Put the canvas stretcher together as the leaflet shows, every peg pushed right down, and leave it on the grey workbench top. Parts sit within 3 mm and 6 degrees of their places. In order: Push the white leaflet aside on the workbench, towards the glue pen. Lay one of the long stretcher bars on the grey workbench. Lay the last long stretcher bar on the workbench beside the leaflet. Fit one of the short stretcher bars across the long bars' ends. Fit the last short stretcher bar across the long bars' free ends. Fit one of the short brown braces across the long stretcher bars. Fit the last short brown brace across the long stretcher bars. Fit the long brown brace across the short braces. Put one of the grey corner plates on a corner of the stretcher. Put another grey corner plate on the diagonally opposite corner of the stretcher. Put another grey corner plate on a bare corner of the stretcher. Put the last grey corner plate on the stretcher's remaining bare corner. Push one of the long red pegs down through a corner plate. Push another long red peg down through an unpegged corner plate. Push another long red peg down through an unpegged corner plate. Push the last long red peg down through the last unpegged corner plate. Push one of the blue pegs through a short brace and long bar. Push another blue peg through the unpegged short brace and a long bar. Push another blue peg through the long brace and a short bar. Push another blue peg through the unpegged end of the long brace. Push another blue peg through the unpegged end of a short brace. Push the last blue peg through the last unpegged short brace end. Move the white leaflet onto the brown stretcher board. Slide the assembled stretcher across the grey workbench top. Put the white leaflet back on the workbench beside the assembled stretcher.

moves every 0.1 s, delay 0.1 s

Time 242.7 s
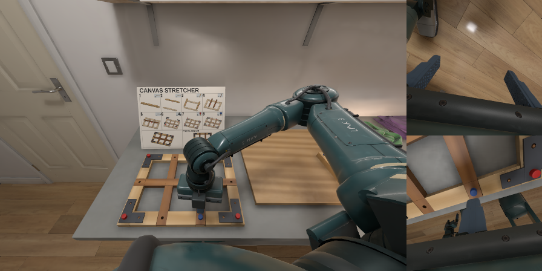C539 R498612292500600493599499489000e567542325 L413739191500600500406500465110e415609184 E480539

R500514500
R500515500
R500513499
R500510500
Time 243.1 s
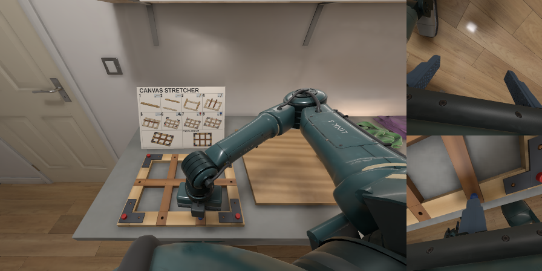C539 R498618292500600499599499489000e563544325 L413739191500600500406500465110e415609184 E480539

R500508500
R500507500
R500507500
R500505500
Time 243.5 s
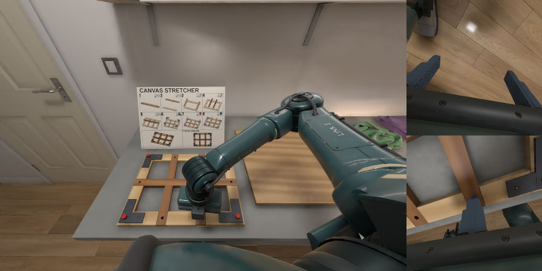C539 R498621292501600499599499489000e563547325 L413739191500600500406500465110e415609184 E480539

hold
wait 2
R500494500
R500485500
R500477500
